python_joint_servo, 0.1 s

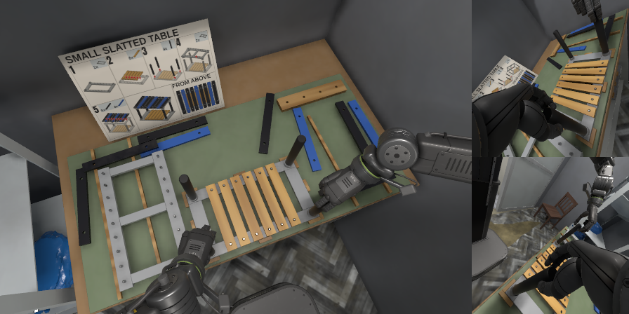R joints 93 58 -110 105 123 -54 -70, 438 -179 202, -1 -1 -100, -18 98 -1, 27, tips 13 19 104, 20 59 105, 5 58 105, -8 34 53, -18 33 48. L joints 101 56 -122 129 46 -45 61, 440 139 200, -2 1 -100, -84 53 2, 26, tips 13 -20 104, 20 -58 105, 6 -59 105, -8 -34 55, -18 -33 49. Torso joints 851. Base. Camera 380 102 847, 35 -15 -92, -35 -94 2
right.servo_j([1.618, 1.009, -1.923, 1.830, 2.143, -0.946, -1.214])
right.gripper.move(0.027)
right.move_thumb(0.013, 0.019, 0.104)
right.move_index(0.020, 0.059, 0.105)
right.move_middle(0.005, 0.058, 0.105)
right.move_ring(-0.008, 0.034, 0.053)
right.move_little(-0.018, 0.033, 0.048)
left.servo_j([1.755, 0.970, -2.126, 2.254, 0.809, -0.787, 1.057])
left.gripper.move(0.026)
left.move_thumb(0.013, -0.020, 0.104)
left.move_index(0.020, -0.058, 0.105)
left.move_middle(0.006, -0.059, 0.105)
left.move_ring(-0.008, -0.034, 0.055)
left.move_little(-0.018, -0.033, 0.049)
torso.move(0.851)
base.move(0.000, 0.000, 0.000)

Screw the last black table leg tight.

right.servo_j([1.602, 0.823, -1.909, 1.625, 2.249, -1.311, -1.749])
right.move_ring(-0.008, 0.033, 0.055)
right.move_little(-0.017, 0.033, 0.049)
left.servo_j([1.642, 0.833, -2.010, 2.307, 0.666, -1.302, 1.750])
left.move_thumb(0.013, -0.019, 0.104)
left.move_ring(-0.009, -0.034, 0.055)
left.move_little(-0.018, -0.034, 0.049)
torso.move(0.852)
